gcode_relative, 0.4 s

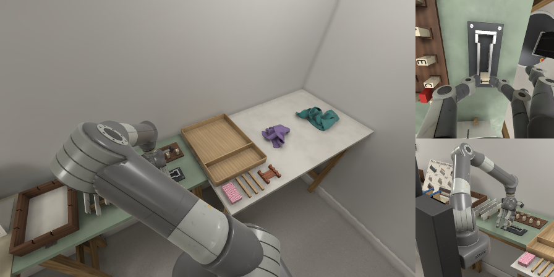R 565 149 921, -6 -1 -100, -99 -11 6, 14, tips 0 -20 175, 30 94 176, 0 18 177, -30 95 177. Camera 14 125 1702, 64 -27 -72, -39 -92 0

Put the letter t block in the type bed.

G91 G1 X0.5 Y2.3 Z-10.5 A0.0 B0.0 C0.0 S0.5
